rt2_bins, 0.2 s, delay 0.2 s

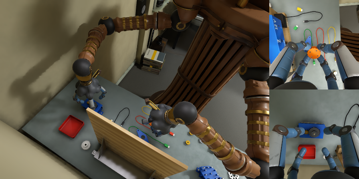R 731 -252 135, 0 0 -100, 35 94 0, 86, tips 0 -53 179, 53 0 179, 0 53 179, -53 0 179. L 565 88 210, 1 -34 -94, -50 -82 29, 35, tips 0 26 178, 27 0 179, 0 -28 178, -27 -2 179. Base. Camera 883 231 965, -41 -39 -83, -77 63 9

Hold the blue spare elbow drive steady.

0 128 128 120 128 128 128 154 128 133 128 124 128 128 128 124 128 132 128 128 128 128 128 128 128 128 230 128 128 128 128 128 128 128 128 128 128 128 128 128 128 128
